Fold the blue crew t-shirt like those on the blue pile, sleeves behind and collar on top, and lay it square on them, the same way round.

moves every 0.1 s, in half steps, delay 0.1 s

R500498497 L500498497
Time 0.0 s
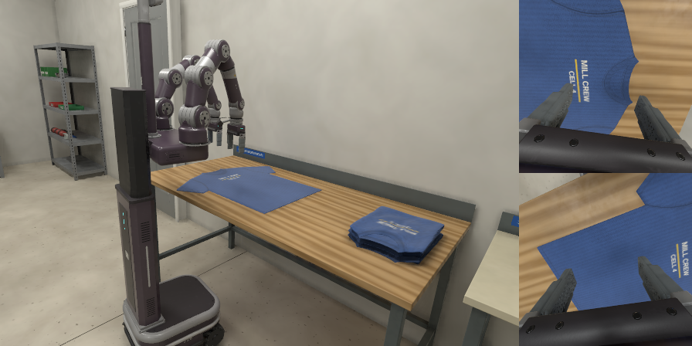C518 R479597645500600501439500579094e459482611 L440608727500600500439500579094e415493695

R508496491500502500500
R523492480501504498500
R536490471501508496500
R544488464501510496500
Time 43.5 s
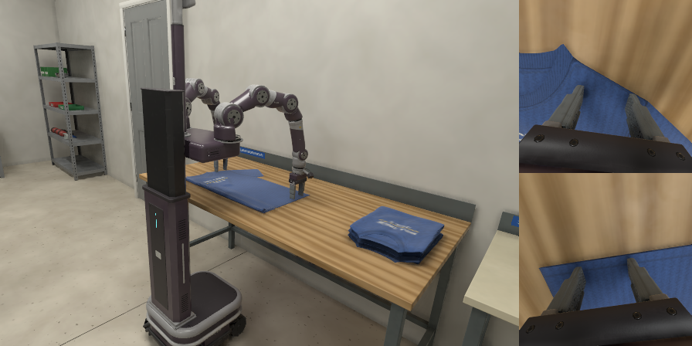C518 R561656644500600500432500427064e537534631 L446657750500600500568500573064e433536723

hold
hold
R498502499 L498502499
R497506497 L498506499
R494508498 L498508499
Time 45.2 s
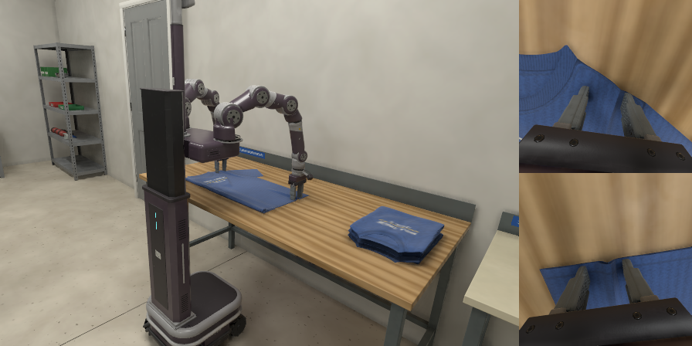C518 R560659644501600500432500427051e538536632 L446659750500600500568500573052e434538723

hold
R497506497502500501490 L500504497499500502490
L500504497499500502490
R497506497499500502496 L497504497500500500494
hold
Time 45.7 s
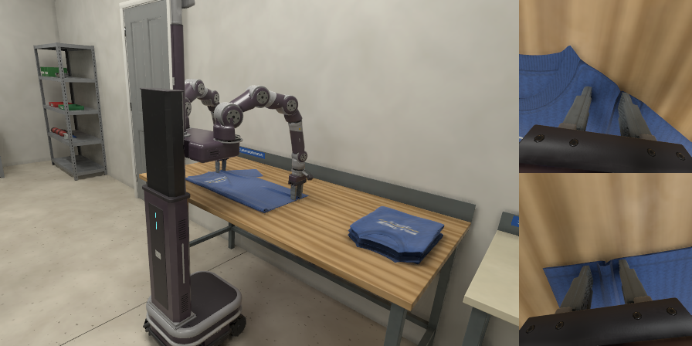C518 R560659644501600500432501427039e538536632 L446659750500600500568500573042e434539723

hold
hold
L500504497
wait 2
R497506497500500500490 L500504497500500500490
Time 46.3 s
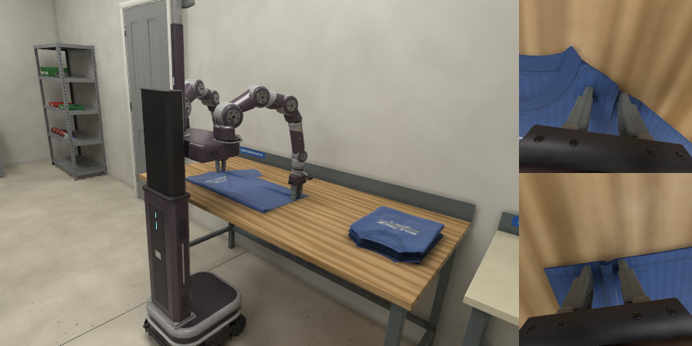C518 R560659644501600500432500427039e538536632 L446659750500600500568500573038e434539723

R497506497500500500490
R497506497500500503497
L497504497500500500497
hold
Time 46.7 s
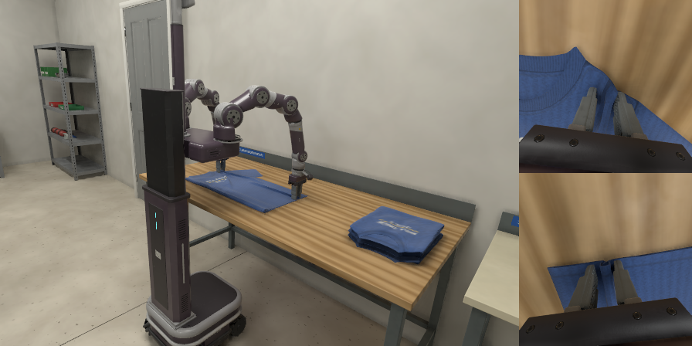C518 R560658644500600500432500427027e538536631 L446659750500600500568500573026e434538723

hold
hold
hold
R497506497500500500490 L500504497500500500490
R497506497500500500490
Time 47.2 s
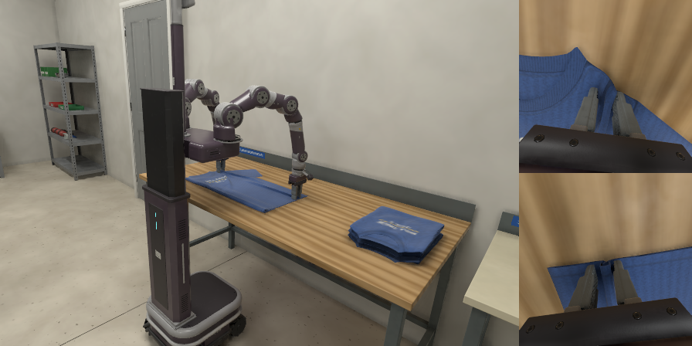C518 R560658644500600500432500427018e538536631 L446659750500600500568500574016e434538723

R497506497499500502496 L498504499500500500497
hold
hold
R497506497500500500500
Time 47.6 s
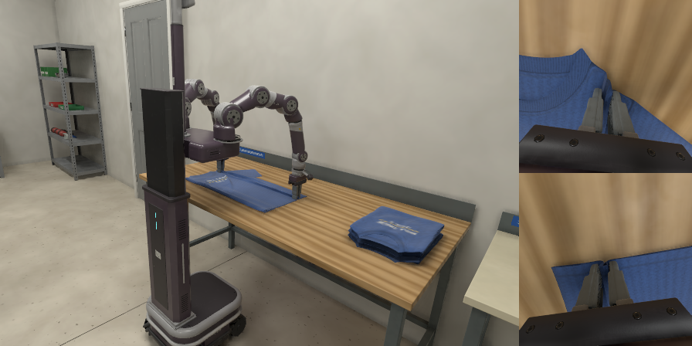C518 R560658644500600500432500427015e538536632 L446659750500600500568500574014e433538723

hold
hold
R497506497499500502493 L498504499500500500493
R497506497499500502493 L498504499500500500493
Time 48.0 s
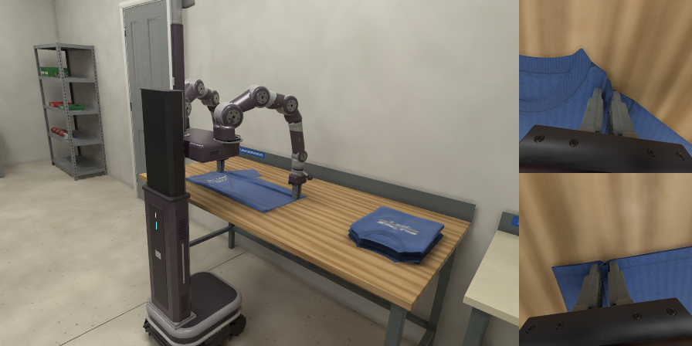C518 R560658644500600500432500427007e538536632 L446659750500600500568500574014e433539723

L498504499500500500493
hold
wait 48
R495496496 L498494496
R494486495 L495484493499500502500
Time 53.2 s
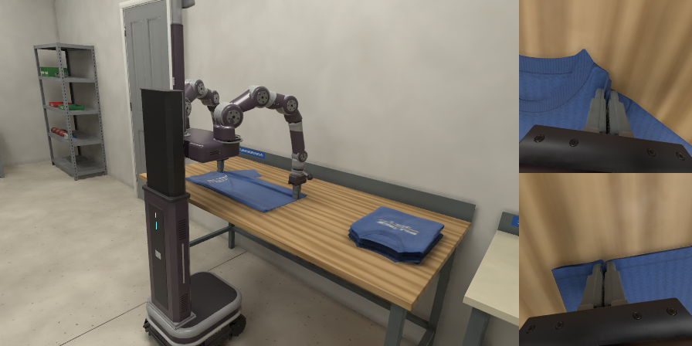C518 R560658643500600499432500427006e538536632 L446659750500600500568500574008e433538723

R492480493500500503495 L491478492
R491476489 L489476491
R489472488 L488474489499500502500
R489470488499500502500 L488470489
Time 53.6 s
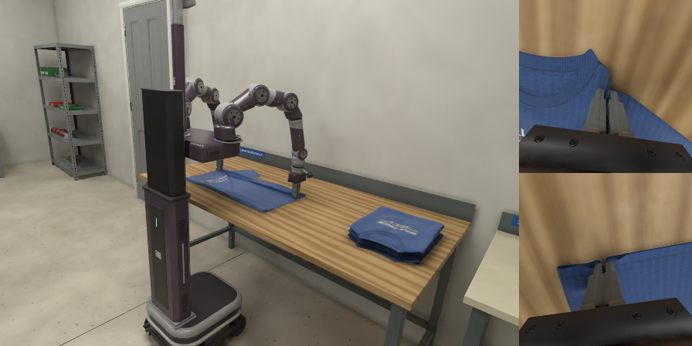C518 R558654642499600500432499427004e537531630 L444654748499600499568501573008e432533722

R489470488497500503500 L489470488497500500500
R488468487 L488468487496500502500
R486466485499500504500 L486466485496500502500
R485464484 L483464483496500502500
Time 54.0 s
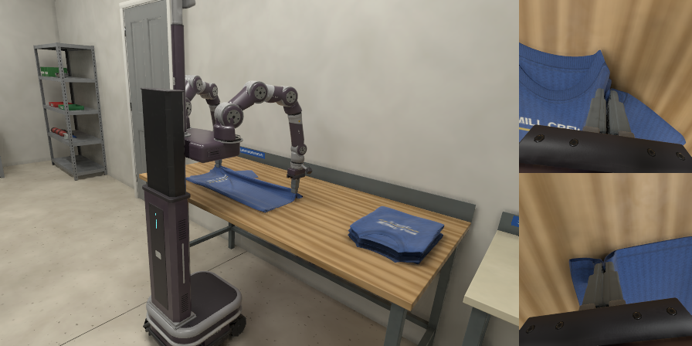C518 R556647639497600499432497427004e536525629 L442648746499600497568503573008e431527721

R485464481497500503500 L482464481
R483462480497500503500 L482462481496500502500
R483460480498500506500 L482460481496500502500
R480460480 L482460481496500502500
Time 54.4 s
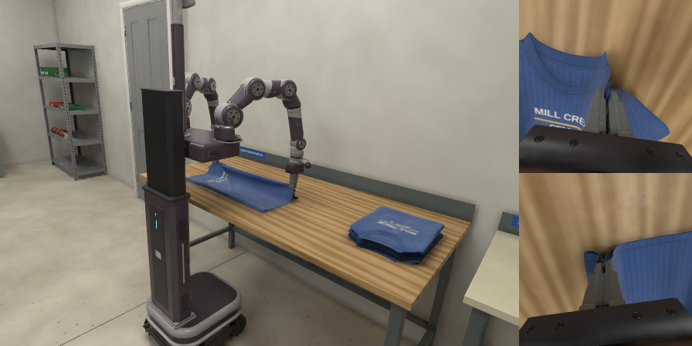C518 R553640636495600497432495427004e534517626 L439640742498600495568506573008e428519718

R482460479499500504500 L479460479496500502500
R480460477498500506500 L477460477496500502500
R479460476 L477460477496500502500
R479460476497500503500 L477460477495500503500
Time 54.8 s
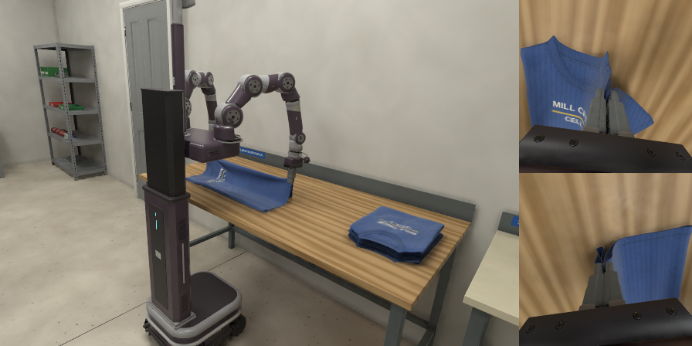C518 R549631631492600497432492427004e530509623 L434632738497600492568508573008e425511715

R477460475498500506500 L477460475493500502500
R477460475 L476462473
R476462473498500506500 L473462473496500502500
R474462472498500506500 L473462473496500502500
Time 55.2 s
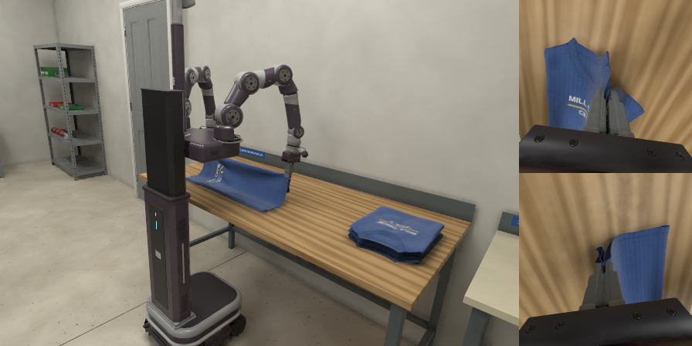C518 R544623626489599495432489427004e527502619 L430624733496599489568511573008e422504711

R474464472 L474464472494500500500
R474466472499500504500 L474466472493500502500
R473466471499500507500 L473466471493500502500
R473466471 L471468472494500500500
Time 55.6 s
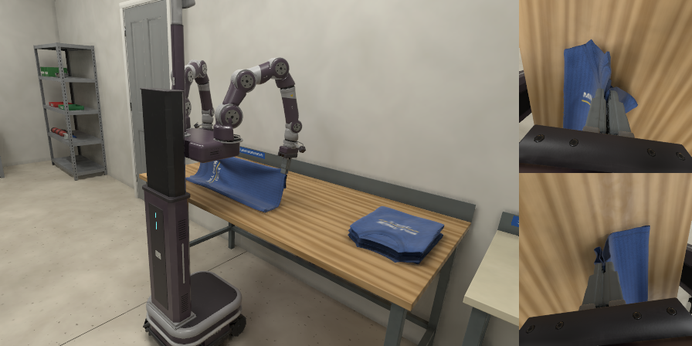C518 R539616620486599495433487427004e522495614 L424617727495599485568514572007e418497706

R473468471499500504500 L471468472
R473470471498500506500 L471470472494500500500
R473472471499498507500 L473472471
R475474470500500506500 L474474472494500500500
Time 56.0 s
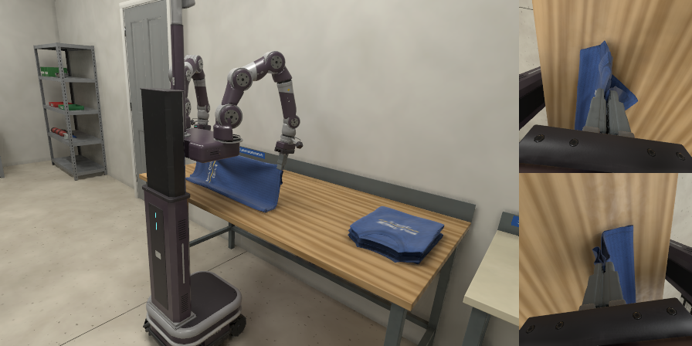C518 R533610614483598495433484427004e517490610 L419611721496598482568516572007e414492701

R475476470500500506500 L474474472
R474478472 L473476473496500499500
R474478472499500504500 L473478473496500499500
R474478472502500504500 L473480473494500500500
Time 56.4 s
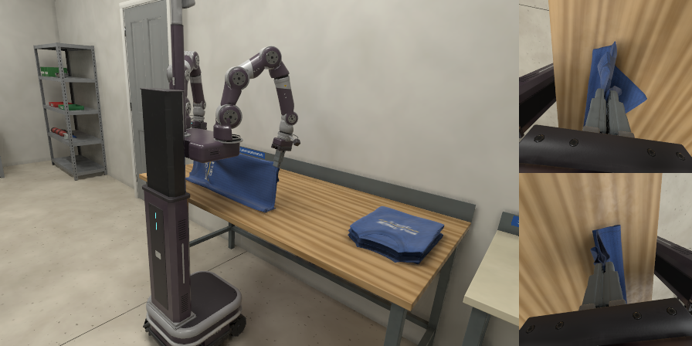C518 R528605609480598495434483427004e513486605 L413606716497598480568517571007e410488696

R476480473502500504500 L476482473494500500500
R477484475502500504500 L477482475496500499500
R479484476500500506500 L477484477497498497500
R479486479 L480486477
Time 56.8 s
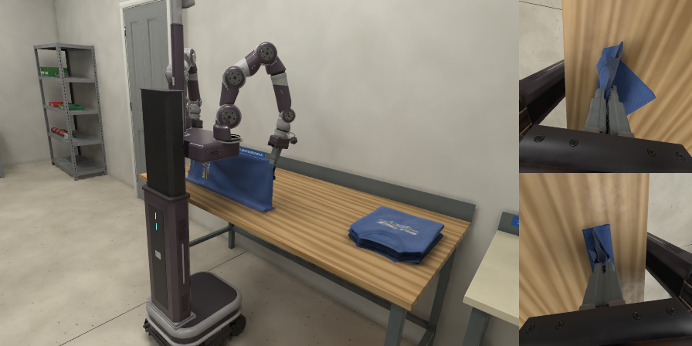C518 R524602603477597497434482427004e509483601 L409602711498597477568518571007e407485692

R480486480500500503500 L480486480496500499500
R482488481503500503500 L482488481
R485490481 L483490483496500499500
R485492484500500503500 L485492484
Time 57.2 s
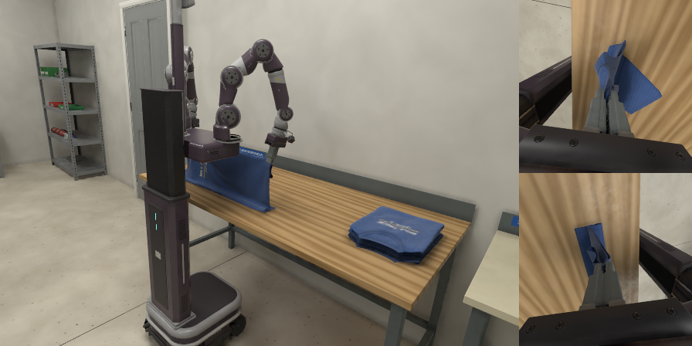C518 R520600600476597499434482427004e506481598 L405600707499597475568519571007e404483689

R488492487500500503500 L486492488498500499500
R491494489 L489494491
L492496493498500499500
R497498497 L497498497
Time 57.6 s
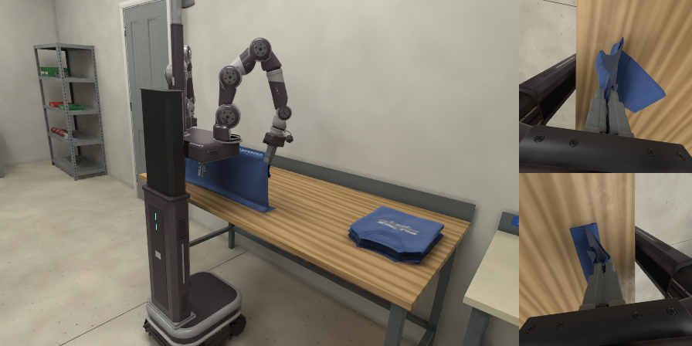C518 R518599597475597499434482427004e504480597 L403599705500597474568519571007e403482687

hold
hold
hold
hold
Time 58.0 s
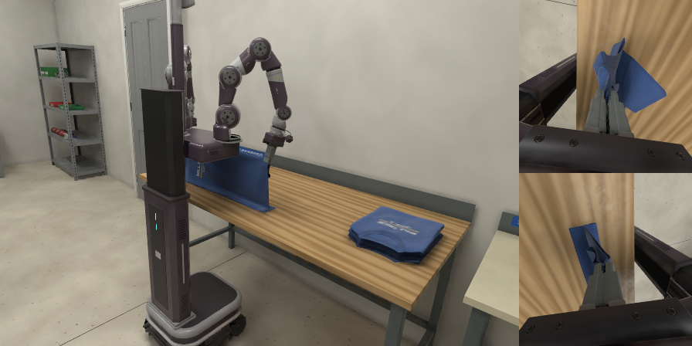C518 R518599597475597499434482427004e504480597 L403599705500597474568519571007e403482687

hold
hold
hold
hold
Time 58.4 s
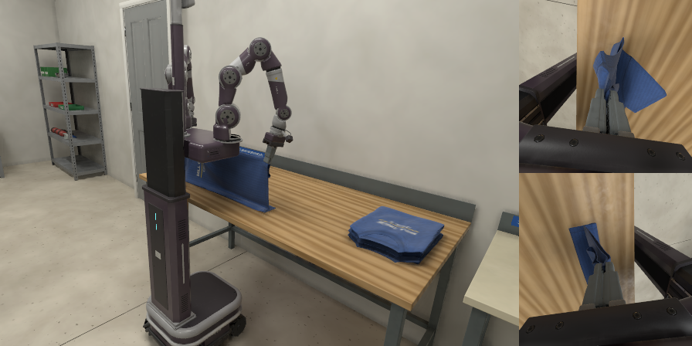C518 R518599597475597499434482427004e504480597 L403599705500597474568519571007e403482687

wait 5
R500506500 L498506499
R500512500 L498512499
R502516501 L498516499
R502518501 L498518499
R503520503 L500518500
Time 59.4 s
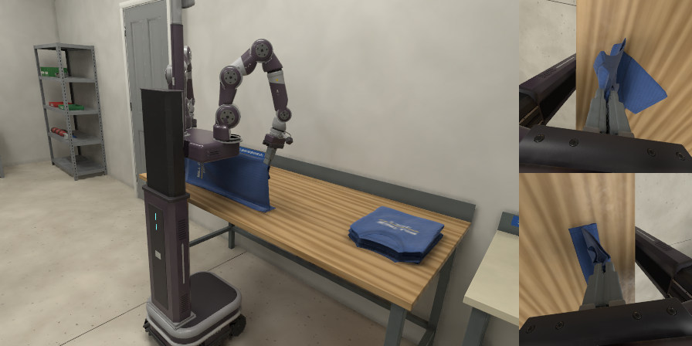C518 R518601598474597499434482427004e508482597 L403602704500596474568519571007e403484690

R506520505499500502500 L503518503
R509518508 L506518508
R511518512497500500500 L509520511500500503500
R512518513 L511518512
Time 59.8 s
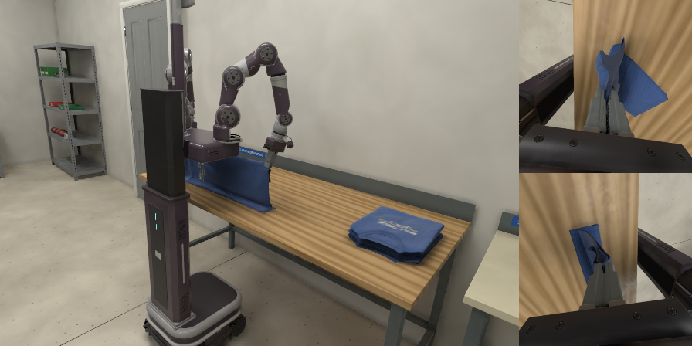C518 R519606599473596498435481427004e513485599 L404606706500596474568519571007e404487694

R514518515497500500500 L512518513500500503500
R514518515 L512518516
R515518516 L514518515499500502500
R515518516497500500500 L515518516499500502500
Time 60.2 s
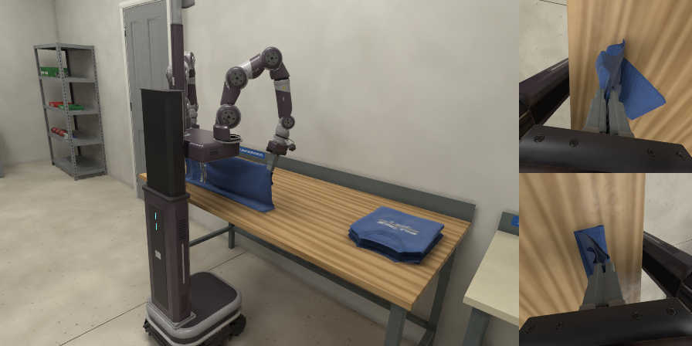C518 R522610602473596496435479427004e517489602 L406610709498596473568521571007e406491699

R515518516 L515520516500500503500
R517518517497500500500 L514520517500500503500
R517520517 L515520516
R517522517497498500500 L517520517499500502500
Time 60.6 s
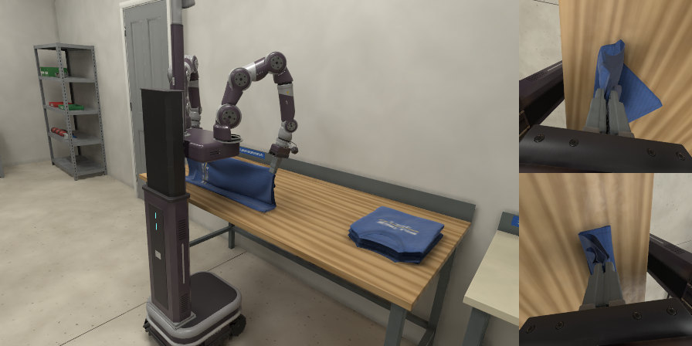C518 R526614606473596494435477428004e522493606 L410615712496596472567523570007e409495704

R517522517 L517522517
R518522519 L515522519500500503500
R518522519500500500500 L515522519
R517522517497500500500 L517522517
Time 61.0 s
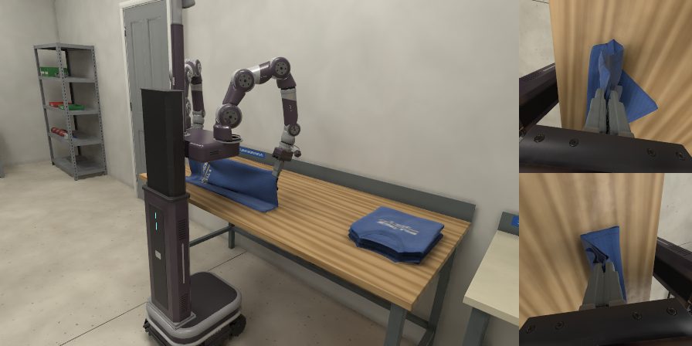C518 R530619610472596493436476427004e526499610 L414619716494596472567525570007e413500709

R518522519 L518522519500500500500
R518522519497500500500 L517522520500502503500
R518522519 L517522520
R518522519 L518522519
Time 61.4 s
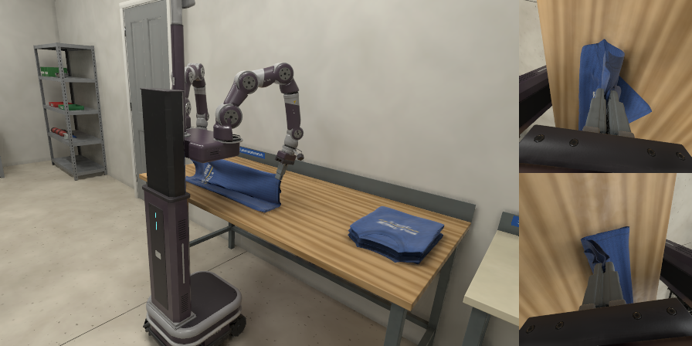C518 R534624615472595491436474428004e530504614 L417624720493596471567526569007e416505713

R518524519498500499500 L517522517499500502500
R518524519497500500500 L515524519
R520522520 L517524520
R520522520 L517524520502500501500
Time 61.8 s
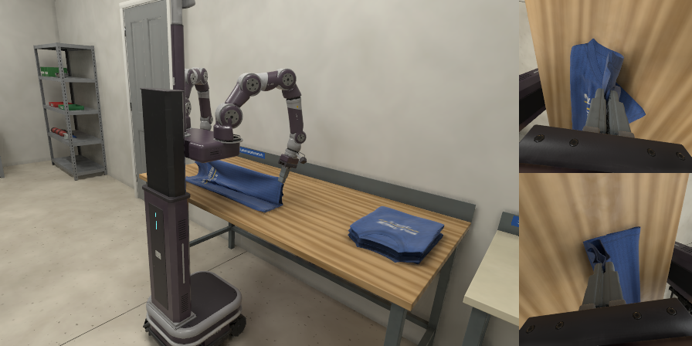C518 R538629619471595489436473428004e533510618 L421630724492595470567527569007e420511717

R518522519498500499500 L518522519
R518524519 L518522519500500503500
R518524519497500500500 L518522519
R518522519 L515522519
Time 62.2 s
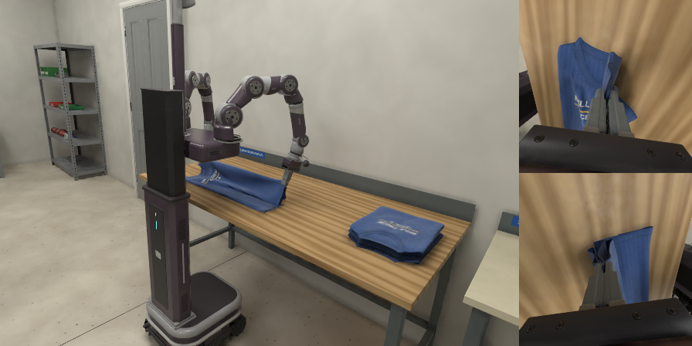C518 R542634623471595488436472429004e536516621 L425635729490595470567529569007e423517720

R518522519 L515522519500500500500
R515522519500498500500 L515522519
R517520517 L517522517500500503500
R517520517497500500500 L517520517
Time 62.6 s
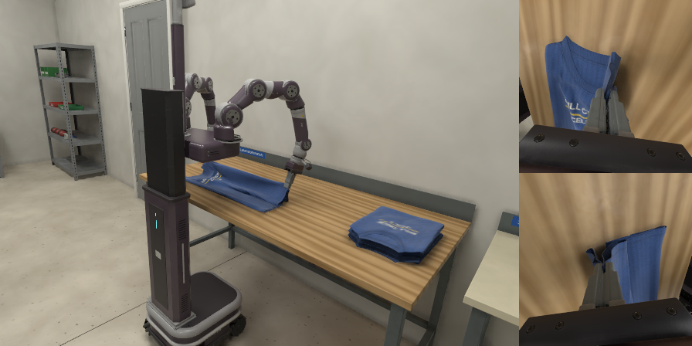C518 R546639628471595487437471428004e538522624 L429640733490595470566529569007e426523723

R517520517 L517520517
R515520516 L515520516500500500500
R515520516500500500500 L514520515
R515520516 L514518515
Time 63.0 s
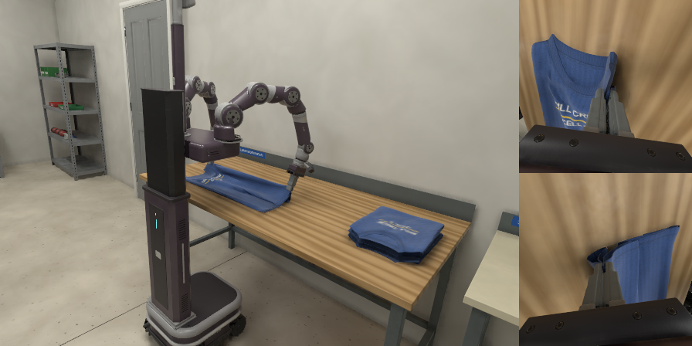C518 R550644631470594486437469429004e539528627 L433644737488594469566531568007e428529725

R515518516 L514518515500500500500
R514516515498500499500 L512516516
R514516515 L512516513500500503500
R512518513 L512516513
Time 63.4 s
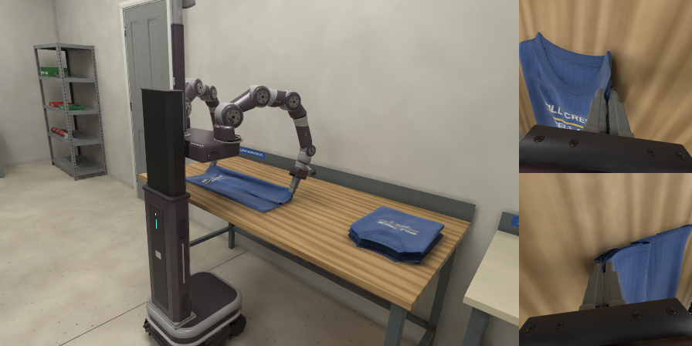C518 R553648635470594485437469429004e540534629 L436648740488594469566531568007e430534726

R512516513499500502500 L512516513
R514514512 L511516512
R512514511 L511514512500500500500
R509512511 L509512511
